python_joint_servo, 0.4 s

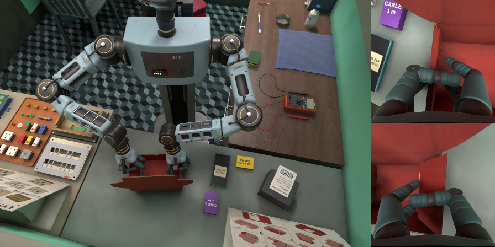R joints 65 58 -86 122 -128 63 -27, 464 -153 856, 39 19 -90, 14 -98 -15, 0, tips 19 -33 131, 19 -21 85, -19 31 132, -19 -31 131. L joints 76 19 -101 104 -131 91 8, 452 49 837, 39 21 -90, 16 -97 -16, 0, tips 18 30 131, 19 24 81, -19 -7 127, -19 14 128. Torso joints 687. Base. Camera 748 104 1834, -47 -4 -88, -3 100 -3
right.servo_j([1.127, 1.013, -1.494, 2.121, -2.234, 1.098, -0.464])
right.gripper.move(0.000)
right.move_thumb(0.019, -0.033, 0.131)
right.move_index(0.019, -0.021, 0.085)
right.move_middle(-0.019, 0.031, 0.132)
right.move_ring(-0.019, -0.031, 0.131)
left.servo_j([1.319, 0.328, -1.762, 1.811, -2.282, 1.583, 0.137])
left.gripper.move(0.000)
left.move_thumb(0.018, 0.030, 0.131)
left.move_index(0.019, 0.024, 0.081)
left.move_middle(-0.019, -0.007, 0.127)
left.move_ring(-0.019, 0.014, 0.128)
torso.move(0.687)
base.move(0.000, 0.000, 0.000)

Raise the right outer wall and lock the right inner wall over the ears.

right.servo_j([1.140, 0.944, -1.524, 2.095, -2.333, 1.260, -0.383])
right.move_middle(-0.019, 0.033, 0.131)
right.move_ring(-0.019, -0.030, 0.133)
left.servo_j([1.311, 0.323, -1.772, 1.795, -2.286, 1.574, 0.132])
left.move_index(0.019, 0.024, 0.086)
left.move_middle(-0.019, 0.008, 0.118)
left.move_ring(-0.019, 0.000, 0.123)
